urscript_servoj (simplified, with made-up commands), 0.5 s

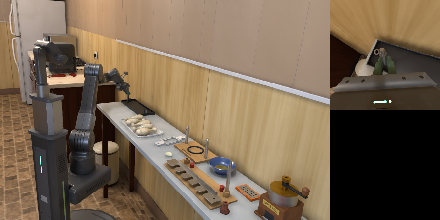R joints -28 45 54 -30 50 49, 783 218 94, 64 -9 -76, -14 -99 0, 13. Torso joints 287. Base. Camera -1008 -1089 691, 84 45 -31, 49 -87 6
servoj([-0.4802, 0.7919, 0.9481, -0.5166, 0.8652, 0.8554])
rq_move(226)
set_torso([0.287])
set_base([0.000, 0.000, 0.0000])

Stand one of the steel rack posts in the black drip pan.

servoj([-0.4724, 0.7951, 0.7973, -0.4611, 0.9908, 0.7603])
rq_move(246)
set_base([0.000, 0.000, -0.0002])
